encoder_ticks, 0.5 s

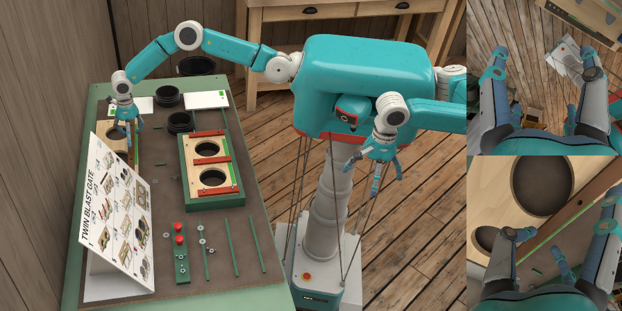R joints 23 111 -88 64 -29 53 7, 134 -806 78, 0 0 -100, -34 94 0, 35, tips 0 -25 123, 96 0 109, 0 24 123, -94 0 110. L joints 102 32 -68 90 -75 97 -9, 418 27 295, 0 0 -100, 0 -100 0, 126, tips 0 73 123, 73 0 123, 0 -73 123, -73 0 123. Torso joints 483. Base. Camera 1358 -202 1135, -74 -12 -67, -19 98 2
2307,3311,1047,2778,1716,2646,2124,35,0,-25,123,96,0,109,0,24,123,-94,0,110,3207,2410,1270,3069,1191,3153,1943,126,0,73,123,73,0,123,0,-73,123,-73,0,123,483,0,0,2048

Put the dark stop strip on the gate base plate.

2301,3290,1043,2768,1722,2631,2120,36,0,-25,123,96,0,108,0,25,123,-96,0,108,3207,2409,1270,3069,1191,3153,1943,126,0,73,123,73,0,123,0,-73,123,-73,0,123,483,0,0,2048
